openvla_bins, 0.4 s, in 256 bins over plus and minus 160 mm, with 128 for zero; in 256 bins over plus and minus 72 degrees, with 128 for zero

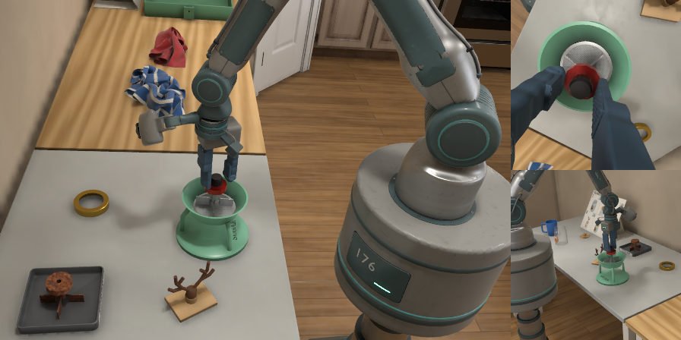R -104 23 1175, -10 78 62, -88 21 -42, 40. Base. Camera 920, 10 -79 -61

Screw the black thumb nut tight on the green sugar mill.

139 133 124 137 56 72 114 128 128 128
